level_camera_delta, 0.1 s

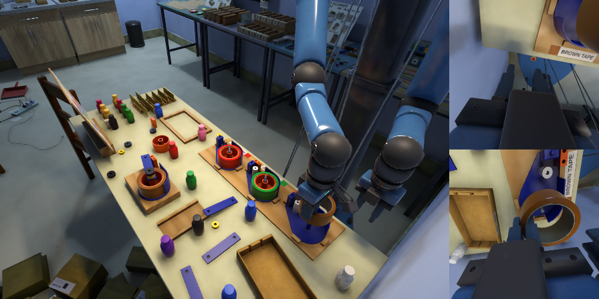R 224 576 402, 0 100 0, 78 0 62, 11. L 397 602 424, 0 100 0, -63 0 78, 35. Base. Camera 694, 0 66 75, 100 0 0

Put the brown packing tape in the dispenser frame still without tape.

R500504500500500500489 L500500500500500500500 B500500500
